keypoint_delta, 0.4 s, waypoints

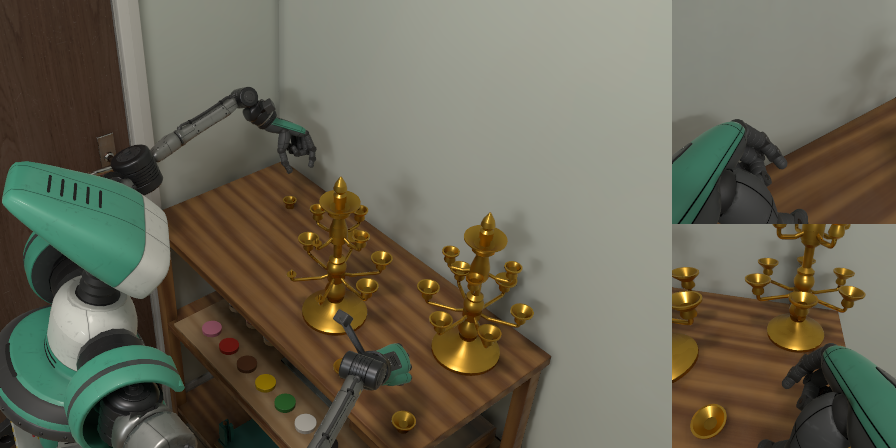R 121 1225 1140, -23 86 46, 87 -3 50, 38, tips 15 10 125, 15 83 126, 6 44 74, -10 40 66, -21 39 60. L -50 1179 1782, 22 88 -42, -87 -2 -50, 29, tips 15 -16 124, 15 -77 125, 6 -44 74, -10 -40 66, -21 -39 59. Base. Camera 1336, 2 61 79, 100 -4 0

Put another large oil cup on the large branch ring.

R544540436515499520534500499t500500500i500500500m500499499r500500500l500500499 L461584537512497497518493505t500499500m500500500r499500500l500500500 B500500500
